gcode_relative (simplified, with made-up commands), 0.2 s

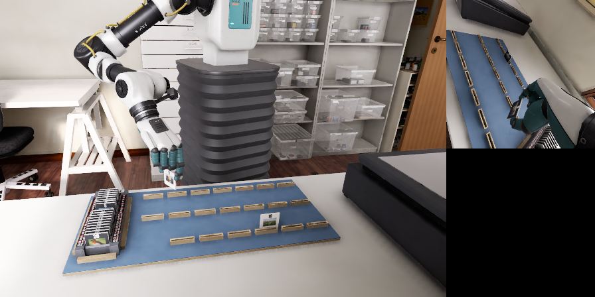R 361 -354 115, 0 0 -100, 94 33 0, 27, tips 15 17 125, 15 75 126, 6 44 68, -10 41 61, -22 40 55. Base. Camera 999 -535 460, -82 42 -39, 45 89 2

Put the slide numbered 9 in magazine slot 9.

G91 G1 X8.5 Y-13.8 Z0.0 A-0.1 B0.4 C-17.5 S12.7
